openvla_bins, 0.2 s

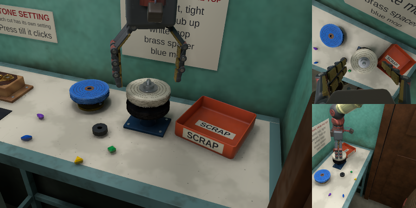R -16 -56 621, -4 83 56, 99 -5 14, 115. Camera 424, 3 -83 -55

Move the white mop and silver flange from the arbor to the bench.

128 131 130 128 125 124 221
